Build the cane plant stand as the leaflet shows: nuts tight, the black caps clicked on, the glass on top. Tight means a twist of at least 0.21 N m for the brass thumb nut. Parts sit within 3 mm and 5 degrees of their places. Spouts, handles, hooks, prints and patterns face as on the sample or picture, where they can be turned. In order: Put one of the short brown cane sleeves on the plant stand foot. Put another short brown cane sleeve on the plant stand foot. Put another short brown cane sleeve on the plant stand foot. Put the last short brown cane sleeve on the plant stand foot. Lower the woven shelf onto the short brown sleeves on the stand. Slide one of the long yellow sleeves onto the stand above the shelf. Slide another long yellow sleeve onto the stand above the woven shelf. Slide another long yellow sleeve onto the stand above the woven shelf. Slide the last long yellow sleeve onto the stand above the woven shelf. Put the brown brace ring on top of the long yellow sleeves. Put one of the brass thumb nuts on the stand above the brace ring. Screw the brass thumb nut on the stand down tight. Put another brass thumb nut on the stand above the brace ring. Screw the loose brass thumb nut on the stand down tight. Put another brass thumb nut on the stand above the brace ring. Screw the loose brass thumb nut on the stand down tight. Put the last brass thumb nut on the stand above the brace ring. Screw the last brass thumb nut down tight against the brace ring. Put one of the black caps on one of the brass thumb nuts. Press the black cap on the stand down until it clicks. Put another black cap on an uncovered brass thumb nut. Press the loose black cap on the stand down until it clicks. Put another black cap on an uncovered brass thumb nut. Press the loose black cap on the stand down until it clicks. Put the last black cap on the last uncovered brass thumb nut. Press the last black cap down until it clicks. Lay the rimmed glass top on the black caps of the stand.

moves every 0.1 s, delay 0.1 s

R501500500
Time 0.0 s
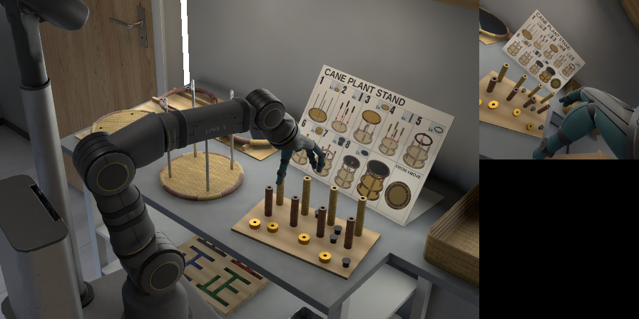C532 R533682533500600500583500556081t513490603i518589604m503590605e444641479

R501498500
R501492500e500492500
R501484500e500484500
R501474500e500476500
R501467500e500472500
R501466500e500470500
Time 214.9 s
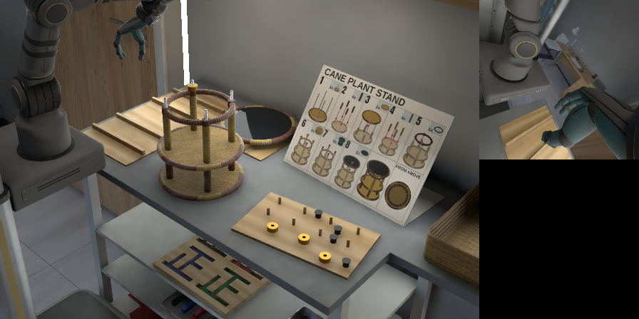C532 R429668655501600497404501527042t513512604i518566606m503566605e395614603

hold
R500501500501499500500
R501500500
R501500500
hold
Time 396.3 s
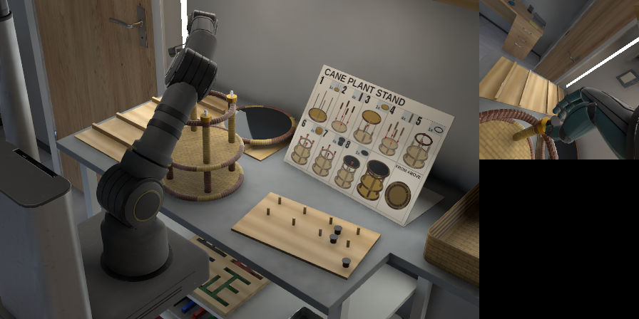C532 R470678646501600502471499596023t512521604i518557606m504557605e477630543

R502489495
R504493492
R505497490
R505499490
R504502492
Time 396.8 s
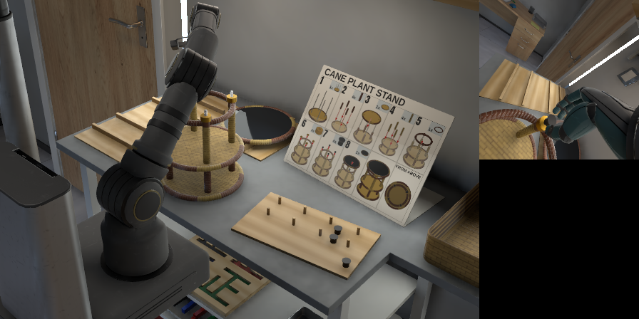C532 R471675644500600500471500596023t512521604i518557606m504557605e478629541

R503505494
R502508497
R501509498
R501510499
R501512499
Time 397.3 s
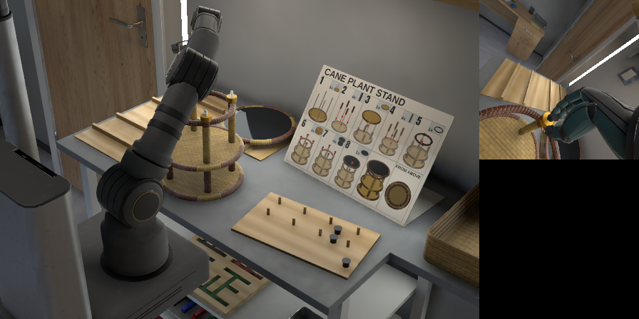C532 R471677642500600501471499596023t512521604i518557605m504557605e478629540

R501514499
R501515499m500501501
Ri500501500
hold
hold
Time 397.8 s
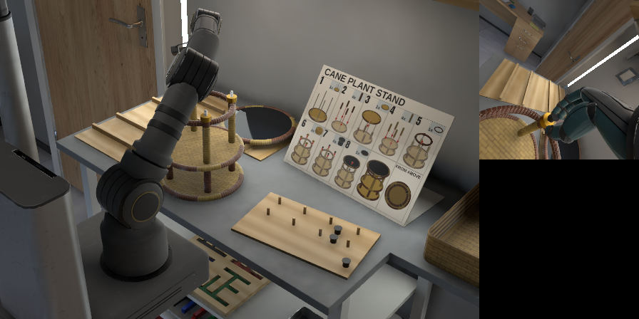C532 R471677643500600502471498596022t512521604i518557605m504556604e478628540

Ri500501501m499501502
Rm499502503
hold
R502507499t500496500i500506501m500506503
R502496499m500508503
R506485495497504500500t500497500i501507501
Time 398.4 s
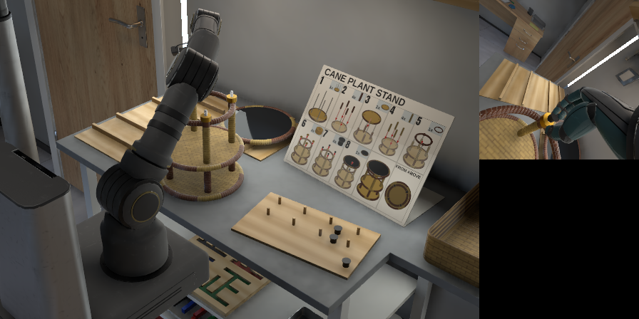C532 R471677642500600502471498596025t512520604i517557605m503557605e478628539

R513475489498510500500i501506501m500508502
R525472478499520500500i500501500m500504500
R539478463500529500500i500498500m500498499
R551492453500537500500
R559508445500541500500m500497499
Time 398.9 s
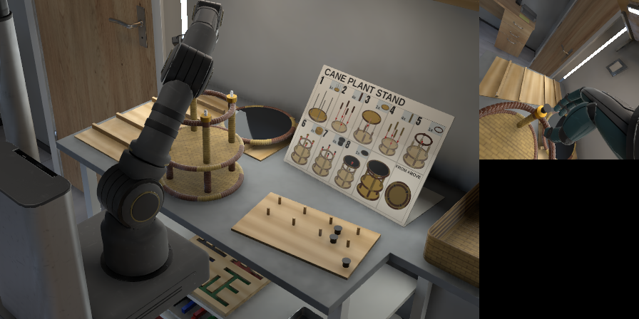C532 R477670638500600500486500599032t512518604i518562606m503564606e475623534

R563521442499543500500
R565530440499543500500
R565536441499543500500
R564539441500543500500
R563541442500544500500
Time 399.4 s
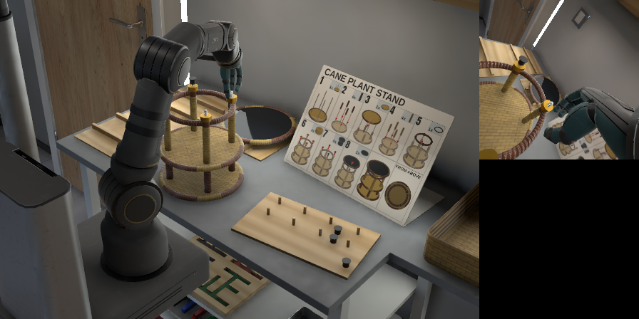C532 R499677617499600500539500592031t512518604i518561606m503561605e465614520

R562543443500544500500
R561544444499544499500
R560546444499543499500
R559547445499543499500
R559548446500543499500e524511515
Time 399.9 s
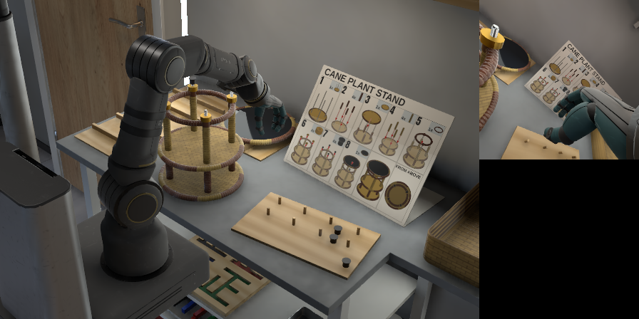C532 R522693595499600500583501556031t512518604i518561606m503561605e464613518

R559550447500544499500
R559552447500544499500
R557553448500544499500
R555554449499543499500
R551553454499540499500
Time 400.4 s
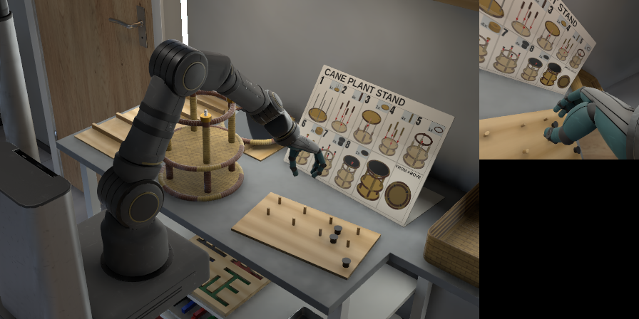C532 R546714573499600501600501497031t512518604i518561606m503561605e477621527

R544549460499536499500
R534542469499529499500
R524532478500522499500
R515522486500514500500
hold
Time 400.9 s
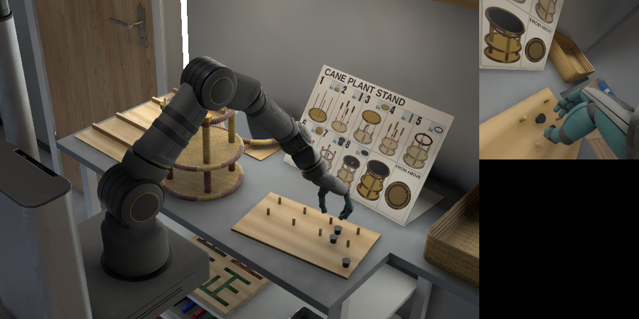C532 R560730560500600500590500457031t512518604i518561606m503561605e488632534

hold
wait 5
R500500501
hold
hold
hold
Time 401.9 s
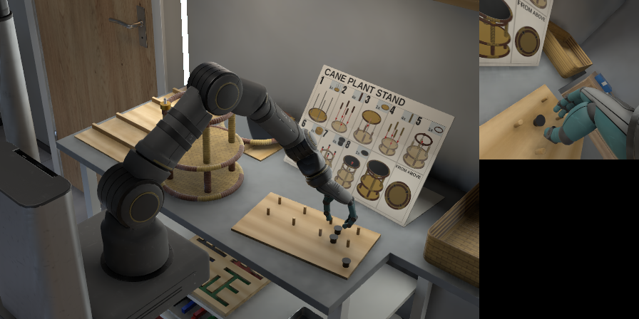C532 R562732559500600500588500453031t512518604i518561606m503561605e489633535

R500500500
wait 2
R503507503
R505513507
R506519508
R505520507500500499500
R503519504
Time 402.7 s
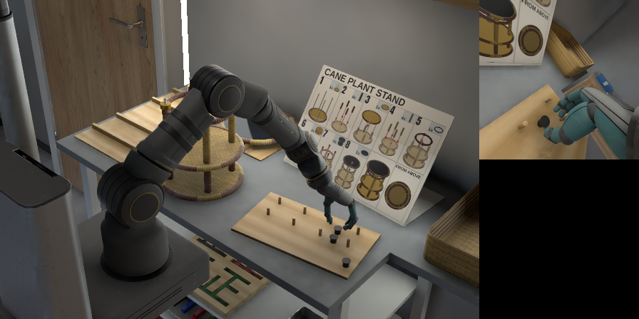C532 R563735560500600500588500453031t512518604i518561606m503561605e490636536

R501517502
R500512500
hold
hold
hold
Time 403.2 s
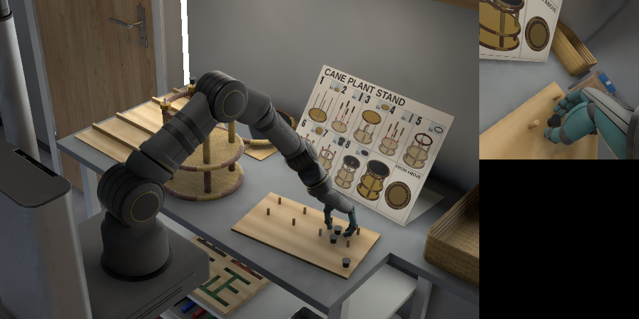C532 R563741561501600500588500453031t512518604i518561606m503561605e492640539

hold
Rt500502500i500495500m500497500
Rt500505500i500493500m500495500
Ri500493500m500495500
Rt500504500i500493500m500494500
Rt500504500i500493500m500494500
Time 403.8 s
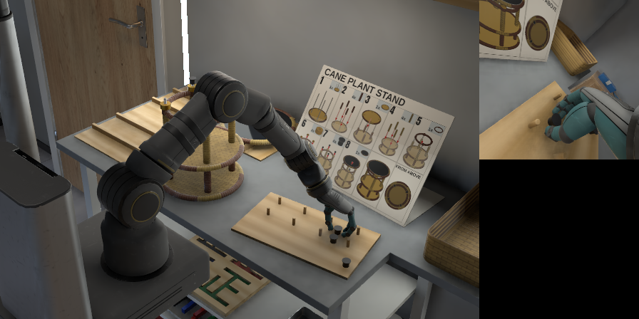C532 R563741561501600500588500453020t512522604i518554606m503556605e492640539

R501500500t500504500i500493499m500494499
Rt500504500i500493499m500494500
Rt500499500i500498500m500495500
Rm500495500
Rm500494500
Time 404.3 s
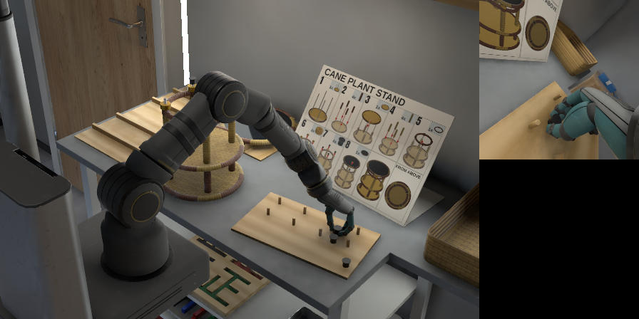C532 R563741561501600500588500453012t512523605i518548606m503548606e492640539

Rt501503500i499497499m500499500
Rt501508498i499494498m500500499
R500498500i500495498
R500489500t500506499i500496499
R499479500e497488491
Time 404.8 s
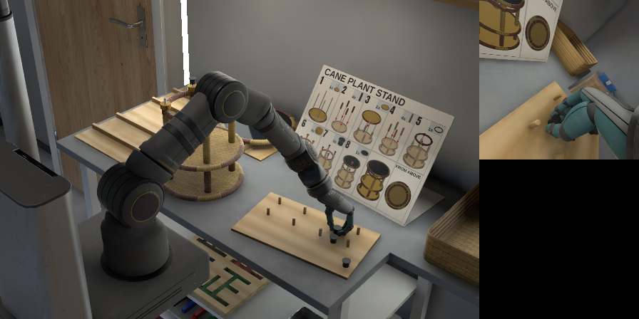C532 R563741561501600500588500453009t513525604i518547606m503546605e492640539

R494469503500498500500t500504499m500499499
R486461507500496500500
R471453515500492500500
R457446523499488500500
R446442529499485500500
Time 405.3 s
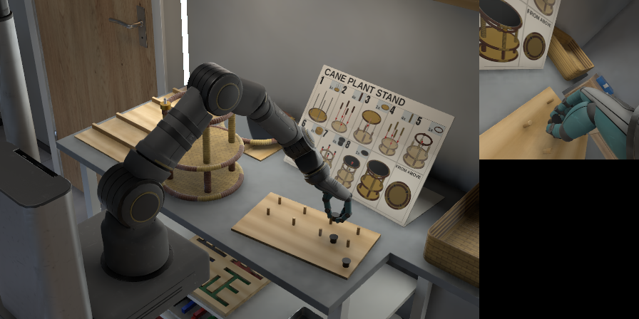C532 R559729564501600501591499458009t512524604i518547606m503546605e485629534

R439441532499483501500
R435442534500483501500t500506499i499495498
R433443535500483501500
R432445536500483501500
R431446536499483501500
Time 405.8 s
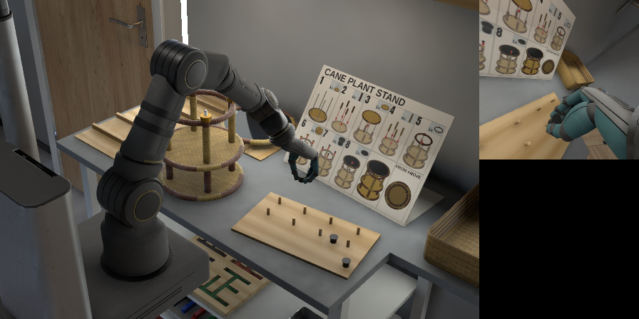C532 R536707576501600500597499478009t512525604i518546606m503546605e468616526

R431447536499483501500
R430448537500482500500
R429449537500482500500
R428451538500482500500
R427453538500483501500
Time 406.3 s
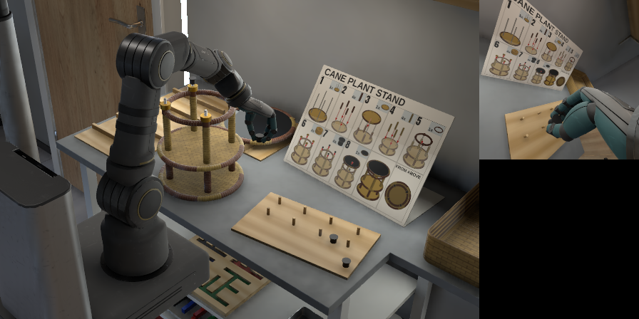C532 R509687590501600500600499500009t512525605i517547606m503546605e456612519

R426455539500483501500
R425458540500483501500
R424461540500483501500
R422469541500482501500
R422478541500482500500t501505499m501499501
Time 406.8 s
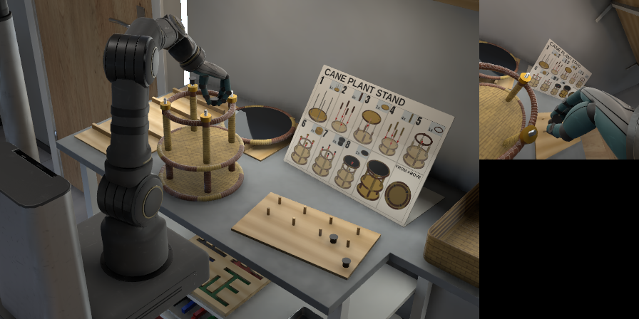C532 R481671605501600500597499522009t512525605i517547606m503546605e452612520

R428497538500483500500i500496499
R438514533500484500500m500499500
R455525524500487501500i500495498
R471527516500490501500t500506499
R484519508
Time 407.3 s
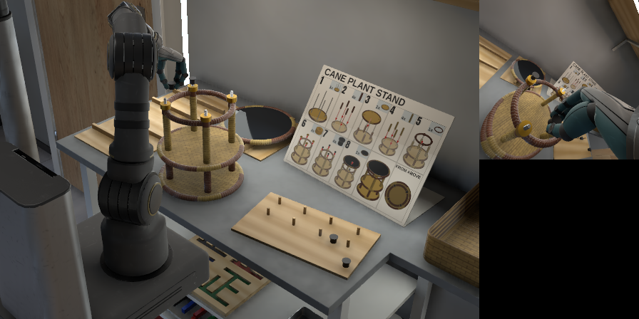C532 R458671618501600500591499541009t512525605i518547606m503546606e452614528

R493511503t500505499i500497499
R498504501
hold
Ri499496499
hold
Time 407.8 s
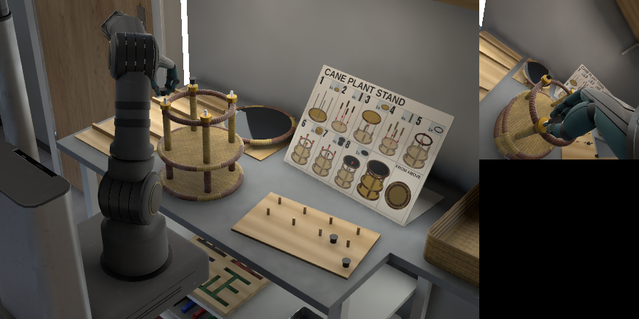C532 R454676620500600500589500545009t512525605i518547606m503546605e452615531

hold
hold
R502500499
R503500499
hold
hold
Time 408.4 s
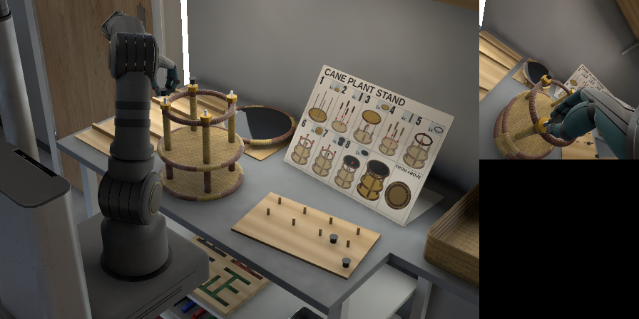C532 R454676620500600500589500545009t512525605i518547606m503546605e452615530

hold
hold
R502502500501500498500
R502504501502500497500
R502507501502500496500
R502508501
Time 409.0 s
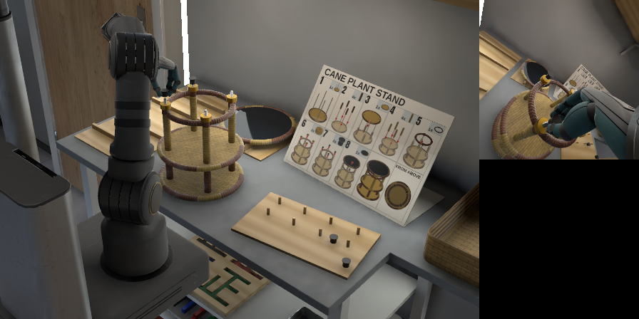C532 R455677620502600501589497545009t512525605i518547606m503546605e451615531

R502509500
R501509500
hold
R501504500
hold
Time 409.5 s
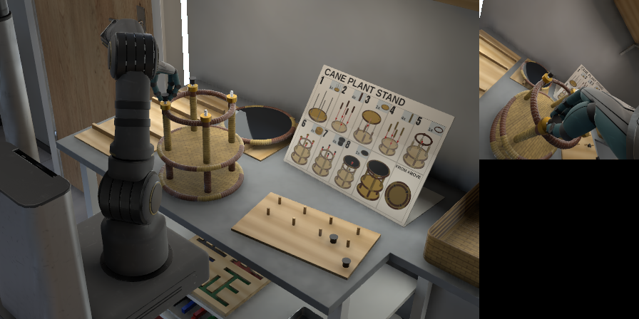C532 R455680620504600502589496545009t512525605i518547606m503546605e451616531

hold
hold
Rt501503499i500497499
Rt500501500i500499500m500499500
Rt500499500i500501500m500501500
Rt500499500i500501500m500502500
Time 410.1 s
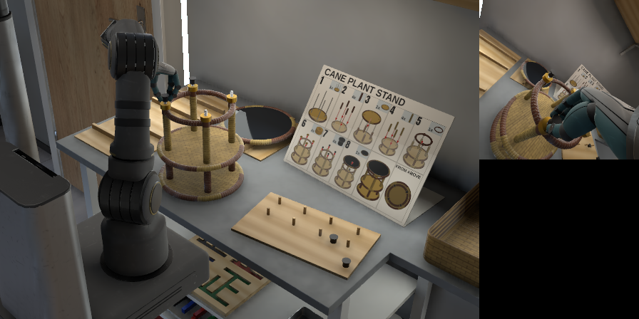C532 R455680620504600502589496545010t512524605i518547606m503546606e451616532

Rt500498500i500502500m500503500
Rt500498500i500503500m500503500
Rt500495500i500507500m500507500
Rt501496500i500509500m500508500
R501499499t501499500
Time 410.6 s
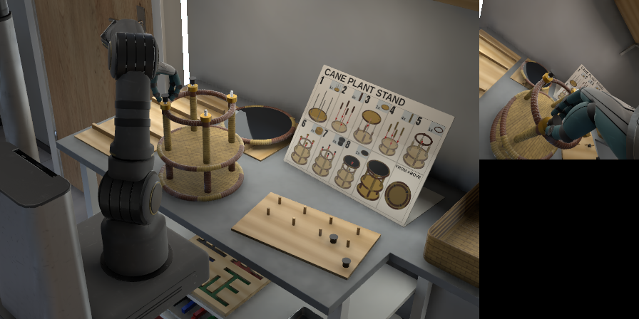C532 R455680620504600502589496545022t512519605i518554606m503554605e451616532

Rt501502500i500503500
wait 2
R501499500500500501500
R502494500499500503500
R502489500498499505500
R502485500
